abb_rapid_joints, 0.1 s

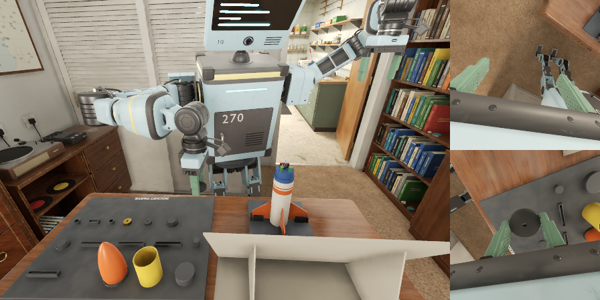R joints 108 53 -94 115 -86 90 -7, 411 -244 157, 0 -1 -100, 93 -36 0, 47. L joints 3 118 42 106 -53 109 -145, 316 392 421, 0 0 -100, 0 -100 0, 110. Torso joints 501. Base. Camera 910 -275 521, -87 20 -45, 23 97 -2
T_ROB_R: MoveAbsJ [108.4,53.0,-94.3,115.4,-86.0,89.7,-6.6], vmax, fine, tool0;
T_ROB_R: g_MoveTo 46.5;
T_ROB_L: MoveAbsJ [2.7,118.5,41.8,105.6,-52.5,108.6,-145.2], vmax, fine, tool0;
T_ROB_L: g_MoveTo 110.0;
Set_torso [500.8];
Set_base [0.0,0.0,0.0];

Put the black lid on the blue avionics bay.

T_ROB_R: MoveAbsJ [110.3,43.9,-92.0,110.8,-82.7,91.5,-2.8], vmax, fine, tool0;
T_ROB_R: g_MoveTo 40.6;
T_ROB_L: MoveAbsJ [2.6,118.4,41.7,105.6,-52.6,108.5,-145.2], vmax, fine, tool0;
Set_base [0.1,0.0,0.0];
